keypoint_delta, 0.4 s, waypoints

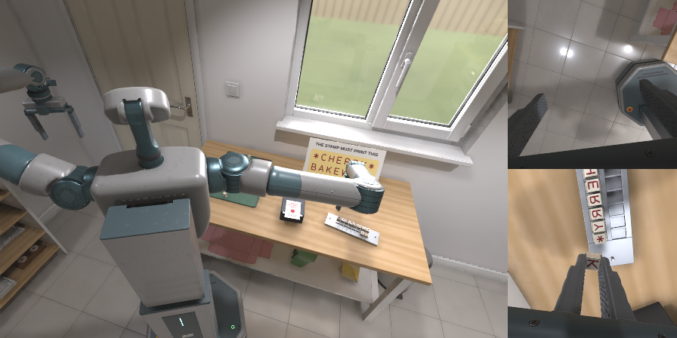R 482 1009 838, 0 100 0, -71 0 -71, 18. L -783 655 893, 0 100 0, 98 0 18, 128. Base. Camera 1112, 3 67 74, 100 -4 0

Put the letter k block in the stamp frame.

R569515416485500491519500510 L500500500 B500500500
